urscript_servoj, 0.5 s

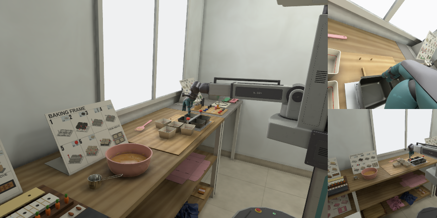R joints -13 87 122 -29 -62 53, 738 85 134, 0 0 -100, 84 -54 0, 93, tips 15 -7 122, 24 101 120, 6 102 123, -9 31 78, -18 32 70. Torso joints 686. Base. Camera -222 1418 570, 64 -72 -25, -74 -67 4
servoj([-0.2211, 1.5165, 0.122, -0.5087, -1.0848, 0.9328])
rq_move(0)
set_thumb([0.015, -0.007, 0.122])
set_index([0.024, 0.101, 0.120])
set_middle([0.006, 0.102, 0.123])
set_ring([-0.009, 0.031, 0.078])
set_little([-0.018, 0.032, 0.070])
set_torso([0.686])
set_base([0.000, 0.000, 0.0000])

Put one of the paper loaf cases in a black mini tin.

servoj([-0.3623, 1.5166, 0.118, -0.3863, -0.9782, 0.6858])
set_thumb([0.015, -0.006, 0.122])
set_little([-0.018, 0.033, 0.071])
set_base([0.000, 0.000, 0.0001])
